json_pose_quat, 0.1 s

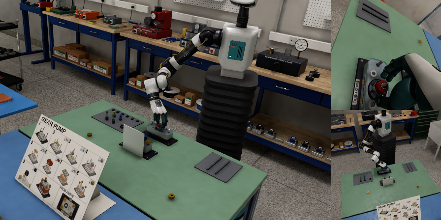R 402 -334 86, 1 3 -100, 71 70 2, 35, tips 15 22 124, 23 72 126, 7 72 125, -10 41 59, -22 41 54. Base. Camera 1917 15 905, -88 -19 -43, -25 96 9
{"arm": {"position": [0.402, -0.334, 0.086], "rotation": [0.003, -0.387, -0.922, -0.015], "gripper": 0.035, "thumb": [0.015, 0.022, 0.124], "index": [0.023, 0.072, 0.126], "middle": [0.007, 0.072, 0.125], "ring": [-0.010, 0.041, 0.059], "little": [-0.022, 0.041, 0.054]}, "base": [0.000, 0.000, 0.000]}

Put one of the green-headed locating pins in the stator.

{"arm": {"position": [0.403, -0.334, 0.103], "gripper": 0.034, "thumb": [0.015, 0.023, 0.124], "index": [0.024, 0.071, 0.126], "middle": [0.007, 0.072, 0.126], "ring": [-0.010, 0.039, 0.063], "little": [-0.021, 0.040, 0.058]}}
